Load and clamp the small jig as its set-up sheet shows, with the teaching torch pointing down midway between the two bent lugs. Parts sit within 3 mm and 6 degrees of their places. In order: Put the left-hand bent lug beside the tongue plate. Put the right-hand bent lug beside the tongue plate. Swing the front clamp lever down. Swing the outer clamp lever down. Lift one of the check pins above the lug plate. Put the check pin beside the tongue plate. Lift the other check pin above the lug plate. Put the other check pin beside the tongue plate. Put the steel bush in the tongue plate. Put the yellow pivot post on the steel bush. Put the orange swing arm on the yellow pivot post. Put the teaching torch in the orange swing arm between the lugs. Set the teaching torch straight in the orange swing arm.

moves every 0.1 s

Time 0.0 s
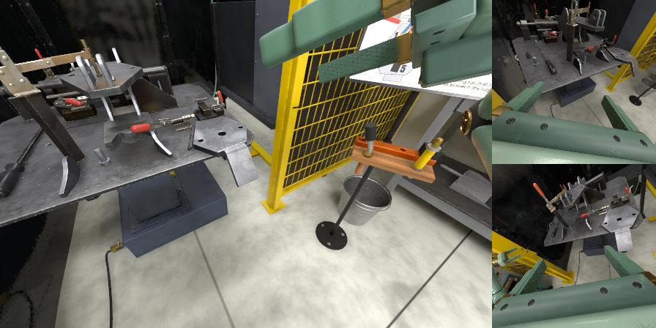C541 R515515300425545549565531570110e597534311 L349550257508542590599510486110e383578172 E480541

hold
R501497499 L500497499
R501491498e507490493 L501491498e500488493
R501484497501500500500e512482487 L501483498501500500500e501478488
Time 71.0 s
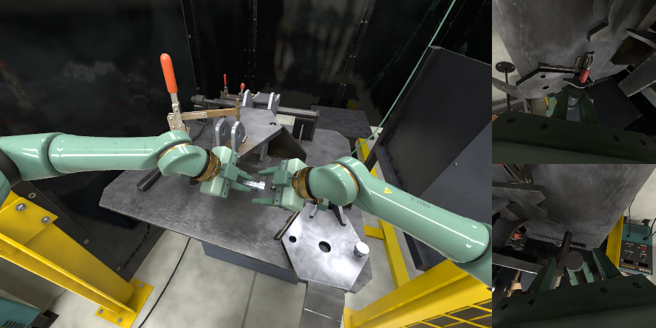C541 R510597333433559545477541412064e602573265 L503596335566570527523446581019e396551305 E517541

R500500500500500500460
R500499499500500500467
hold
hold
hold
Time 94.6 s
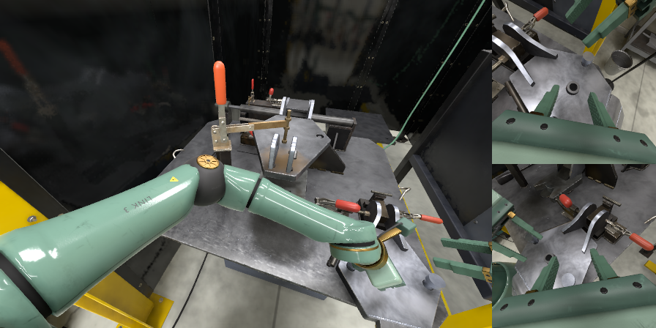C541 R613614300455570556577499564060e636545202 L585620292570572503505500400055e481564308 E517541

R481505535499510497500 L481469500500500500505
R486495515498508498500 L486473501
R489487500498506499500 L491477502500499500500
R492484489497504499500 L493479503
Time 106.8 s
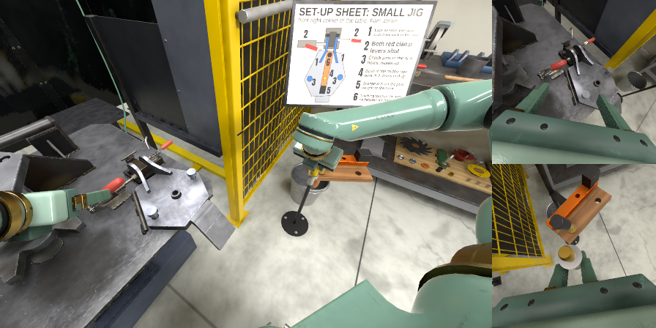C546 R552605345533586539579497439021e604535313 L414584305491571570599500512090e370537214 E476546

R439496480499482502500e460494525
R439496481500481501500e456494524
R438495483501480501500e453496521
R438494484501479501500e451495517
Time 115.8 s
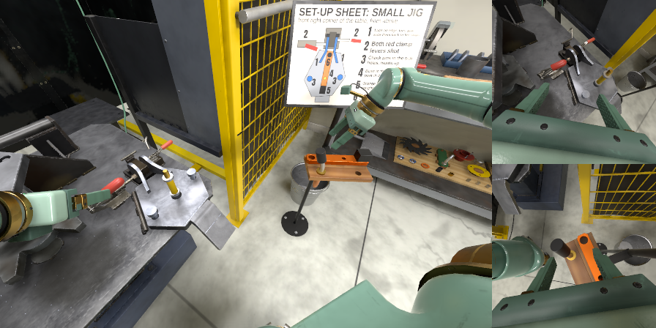C546 R577603373456590504522506597069e616539302 L414584305491571570599500512090e369537214 E476546

R561514511503490495500
R558514510502491495500
R553513509502492495500
R540509506502493496500
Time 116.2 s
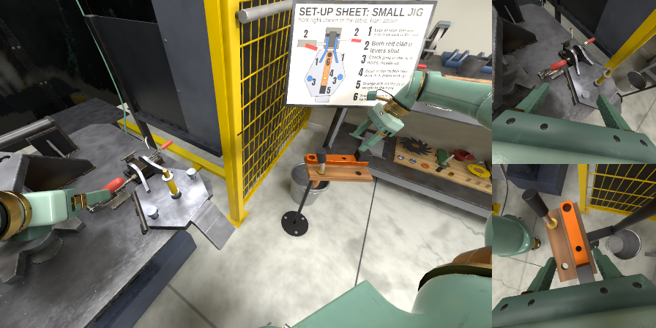C546 R602609377461592502509501600069e611542307 L414584305491571570599500512090e369537214 E476546

R526506504501495497500
R513503503
R505501502500499498500
R502501500
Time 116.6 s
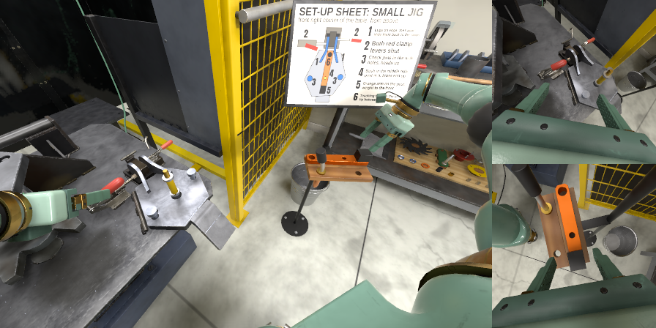C546 R610610379463593501504500600069e606544312 L414584305491571570599500512090e370537214 E476546

hold
R501500500
hold
hold
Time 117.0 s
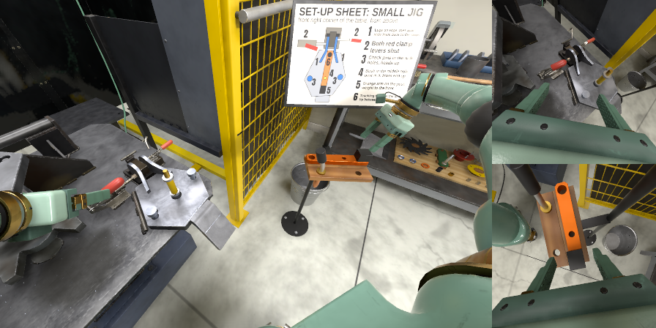C546 R610611379463593501504500600069e606544312 L414584305491571570599500512090e370537214 E476546

hold
hold
R497510499
R493522499
R491528499
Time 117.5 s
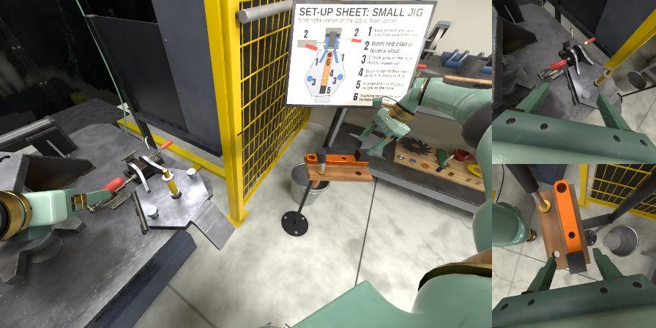C546 R609615379463593501504500600069e605546312 L414584305491571570599500512090e370537214 E476546

R491529500
R492526500
R492523500
R493519500501500500500
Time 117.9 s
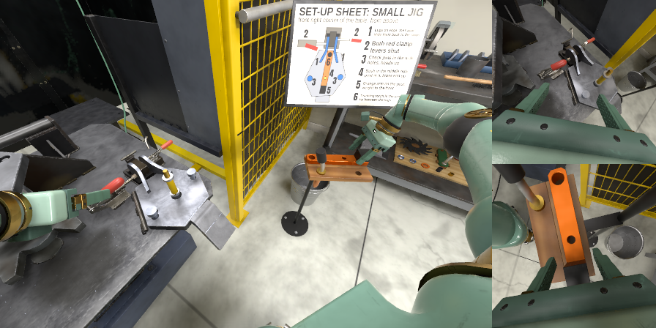C546 R605627379464593501504501600069e602552314 L414584305491571570599500512090e370537214 E476546

R493516500
R496509500
hold
R500500499
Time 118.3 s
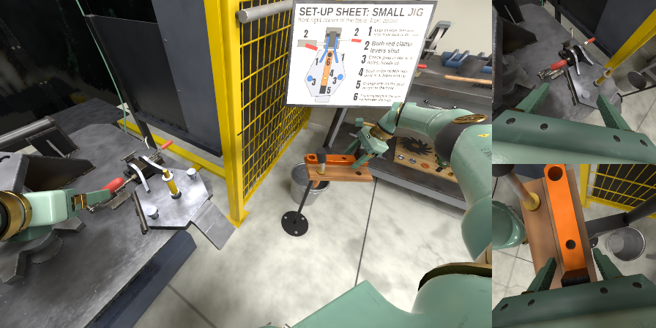C546 R603632379463593502504500600069e601555314 L414584305491571570599500512090e370537214 E476546

R500500499500500500460
R500499500500500500460
R500499500500500500460
R500499499500499500463
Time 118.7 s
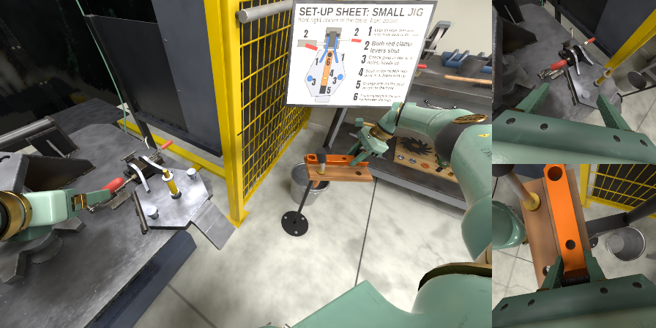C546 R603632379463593502504500600038e601555314 L414584305491571570599500512090e370537214 E476546

hold
R500499500500500500500
hold
hold
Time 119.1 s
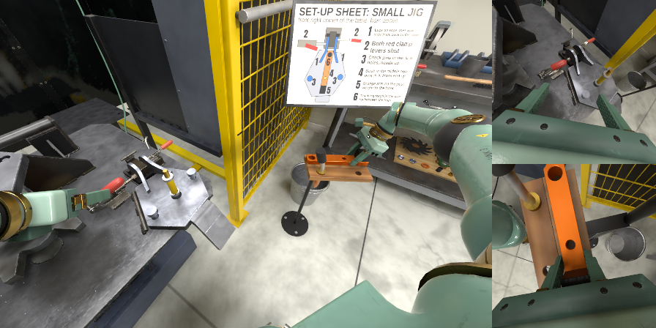C546 R603632379463593501504500600038e601555314 L414584305491571570599500512090e370537214 E476546

hold
hold
R501488499
R501476499
R500466499
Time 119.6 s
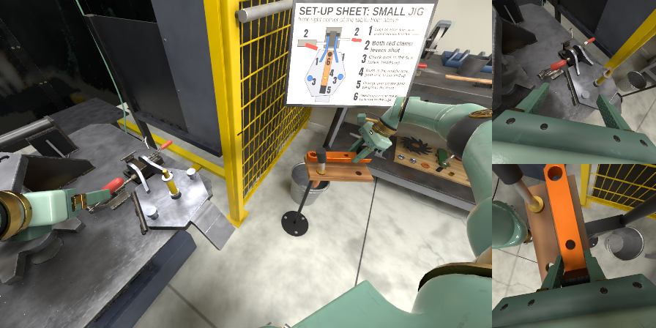C546 R603626378464593501504500600038e604551312 L414584304491571570599500512090e369537214 E476546

R499460499
R498460498
R494462498500501500500e512479491
R486467496501502500500
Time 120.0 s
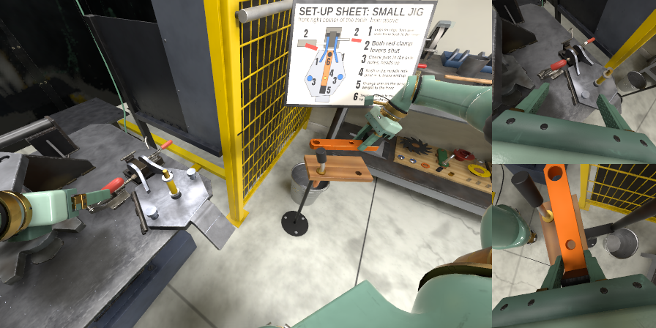C546 R601611378464593502505500600038e610542308 L414584305491571570599500512090e369537214 E476546

R477471494501502501500
R466475492500503502500
R456478491500504502500
R447482489500504501500
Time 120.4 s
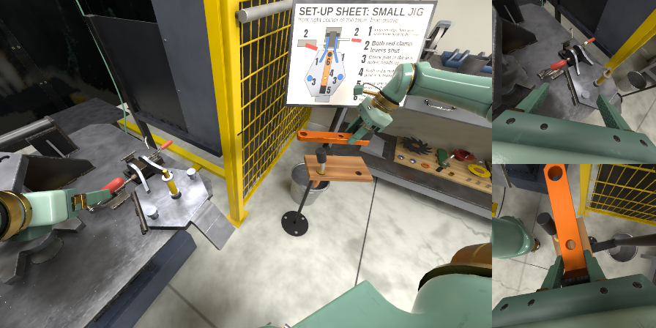C546 R585602375464593505510499599038e615539303 L414584305491571570599500512090e369537214 E476546

R442487488500505501500
R441489487501505502500
R441491486501505502500
R441491486500505501500e491493510
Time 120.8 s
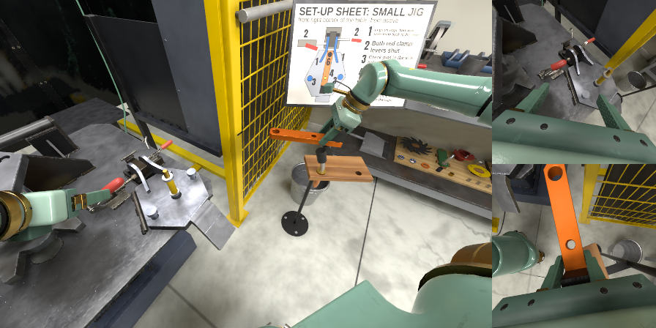C546 R559599369463593508519499598038e615538303 L414584305491571570599500512090e369537214 E476546

R439491485500505501500e487491513
R439490484500505501500e483491516
R441490483500505501500
R441490483500505500500
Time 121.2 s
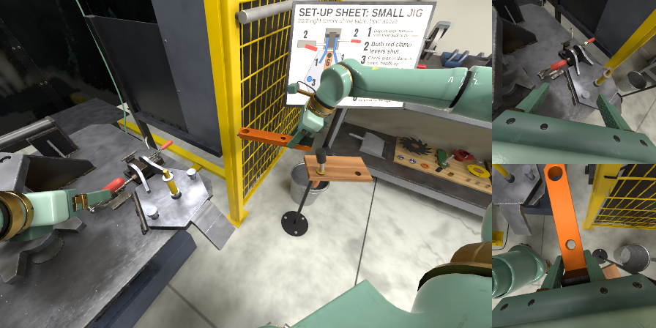C546 R533596363464593511528499596038e608535310 L414585305491571570599500512090e369537214 E476546

R441491483499505500500
R441491483500505501500
R441490482500506501500e461488522
R442490481500506500500
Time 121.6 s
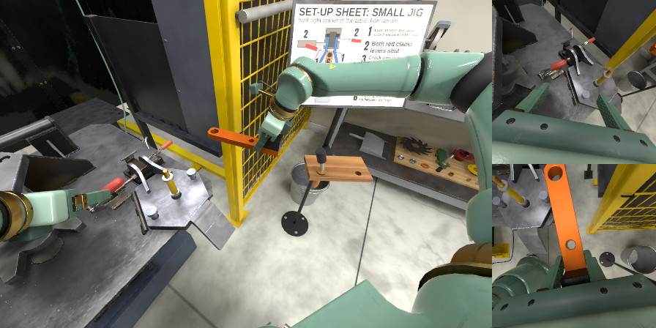C546 R507593356465593514537500593038e594531319 L414584305491571570599500512090e370537214 E476546

R442491481500506500500
R442491481500506500500
R443492481500506500500
R441492480500506500500
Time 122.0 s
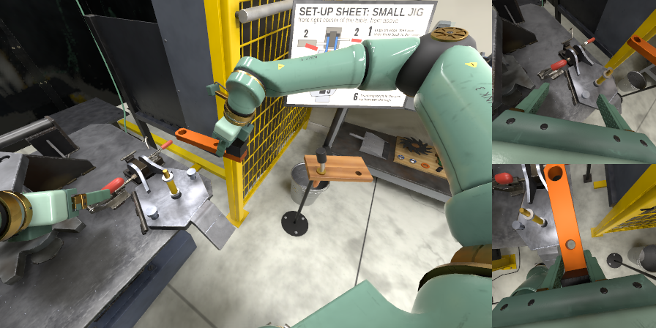C546 R482591347468593516546500589038e572527326 L414584305491571570599500512090e370537214 E476546

R442493480500506500500e443493505
R442494480501506501500e442492500
R445495481501506501500
R454498484501505501500
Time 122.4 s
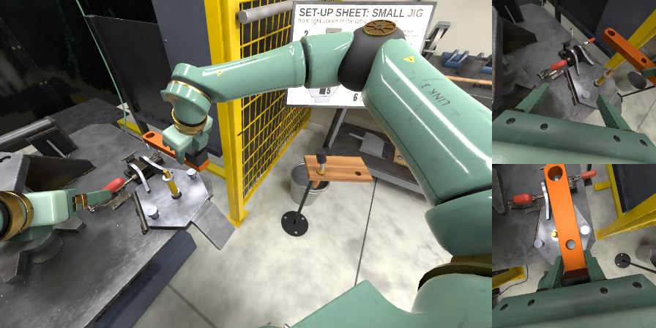C546 R458590340470593520554500584038e547525327 L414585305491571570599500512090e370537214 E476546

R463502487501504501500
R475507491500503500500
R484512494500502500500
R492514497
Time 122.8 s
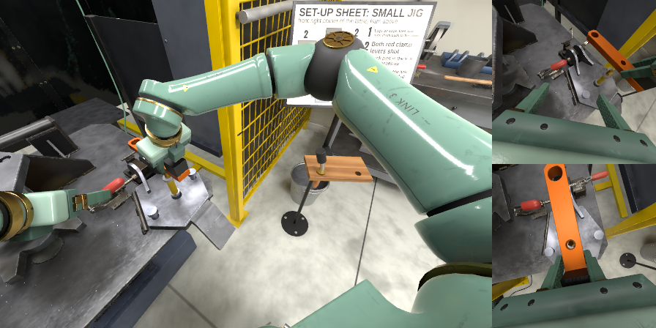C546 R447596336471593521558500582038e534528325 L414585305491571570599500512090e370537214 E476546

R498515499
R501509500
R502503500
hold
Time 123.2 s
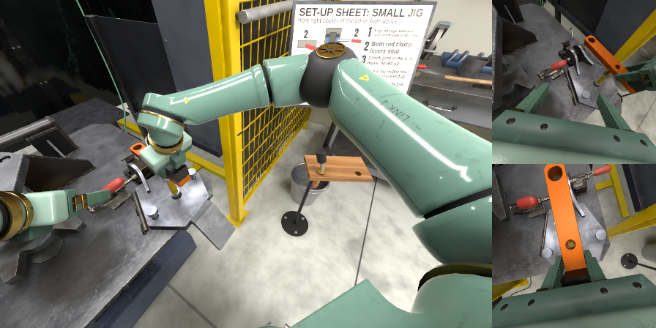C546 R447600336471593521557500582038e533531325 L414585305491571570599500512090e370537214 E476546

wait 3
R500497499
hold
hold
R501497499
hold
R500499498499500501500
R499501498498500502500
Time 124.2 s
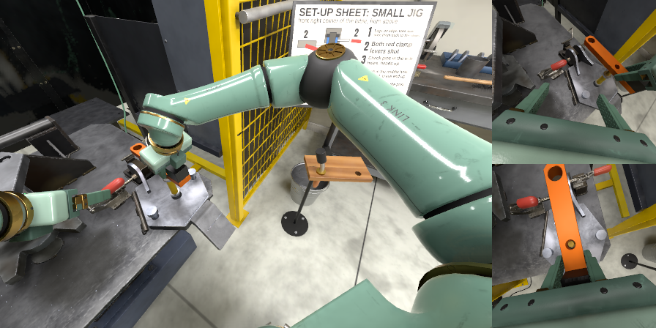C546 R447601336470593520557501582038e533532325 L414585305491571570599500512090e370537214 E476546

R499502499
R500503499
R501503499
R501502499
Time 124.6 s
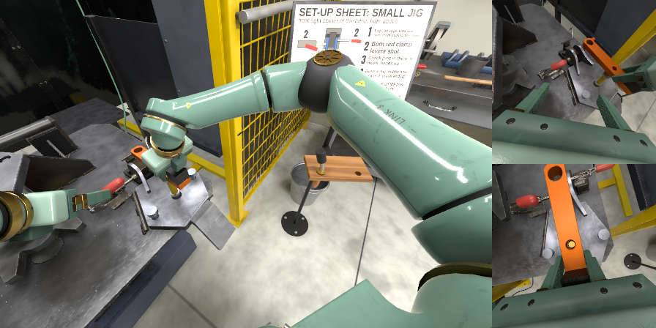C546 R446603336469593519558502582038e533534325 L414585305491571570599500512090e370537214 E476546

R501502499
R501503498
R501503498
R501503498
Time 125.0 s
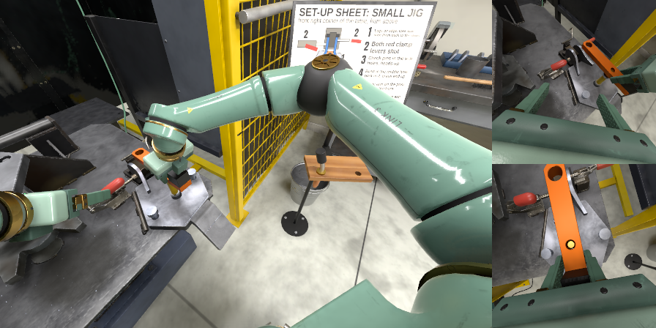C546 R447606336469593519558502582038e533535325 L414585305491571570599500512090e370537214 E476546

R501502499
R501502499
R501502499
R501502499
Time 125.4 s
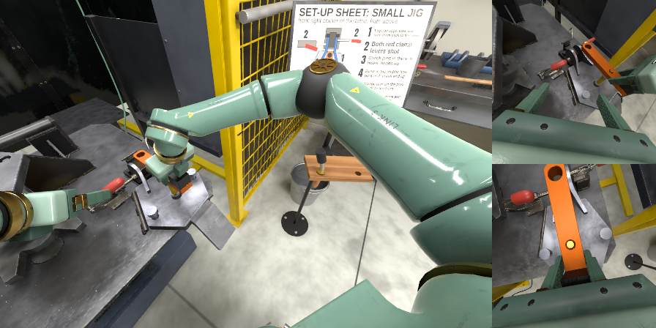C546 R447608336469593519558502582038e533537325 L414585305491571570599500512090e370537214 E476546

R501500498
hold
hold
hold
R500500499500500500527
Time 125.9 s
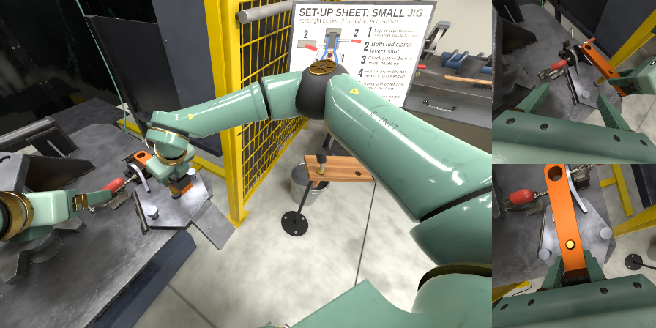C546 R447609336469593520558502582038e533537325 L414585305491571570599500512090e370537214 E476546

hold
hold
hold
R502494499 L502495503501501500500
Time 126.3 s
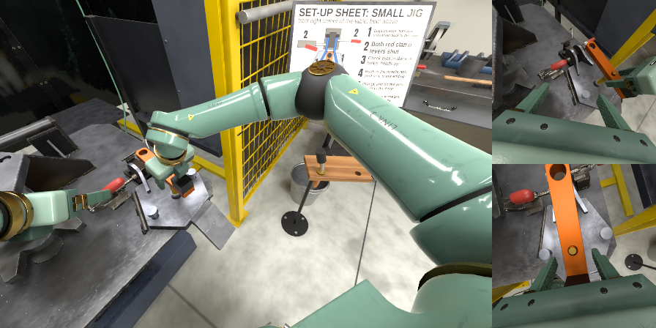C546 R446609336469593520558502582065e532537325 L414585305491571570599500512090e370537214 E476546

R505483497 L503487509504504500500
R509472495 L506482513507507500500
R512464494 L509481515509508500500
R518464496499499500500 L511485513510508501500
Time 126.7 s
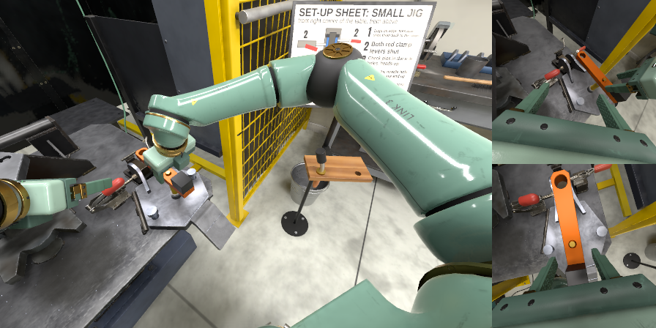C546 R450598334469593520558502582065e537530326 L417578310498564576600499504090e370537215 E476546

R527470502499497501500 L510492509509506501500
R537479508500494502503 L508496505507503500500
R546485512500493503500 L505498502504502500500
R552491516500492504504
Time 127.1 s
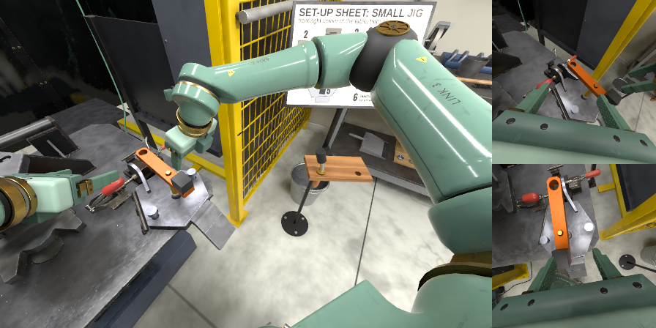C546 R465588337464592518551504586068e555525328 L420576313502557582600500497090e370539215 E476546

R555496519500491504500 L501499500
R558500520500490503503
R559502521500490504500
R558504520500490504500
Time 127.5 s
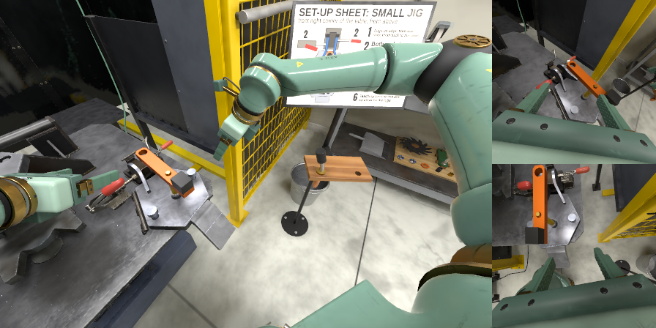C546 R489587346456589513538506592073e583530324 L420576313502556583600500497090e370539215 E476546

R559506518500491504500e552511477
R558506517501491504500
R559507517501491504500
R559509516501492505500
